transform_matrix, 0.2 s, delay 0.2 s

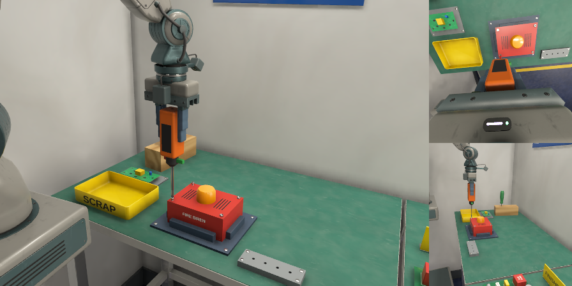R 362 -201 233, 0 0 -100, -13 -99 0, 42. Base. Camera -272 -551 486, 87 34 -35, 38 -93 4
matrix: 0.992 -0.128 0.004 0.362 -0.128 -0.992 -0.001 -0.201 0.004 0.000 -1.000 0.233; gripper: 0.042
base: 0.000 0.000 0.000

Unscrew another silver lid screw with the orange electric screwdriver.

matrix: 0.992 -0.128 0.001 0.362 -0.128 -0.992 -0.002 -0.202 0.002 0.001 -1.000 0.225; gripper: 0.032
